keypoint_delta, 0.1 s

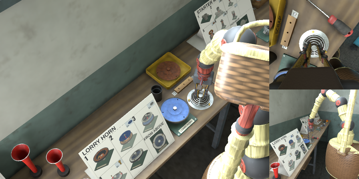R 238 1506 1017, 0 100 0, 95 0 -30, 24. Base. Camera 1552, -6 82 58, 100 7 0

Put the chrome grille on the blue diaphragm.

R500500500522500493478500507 B500500500
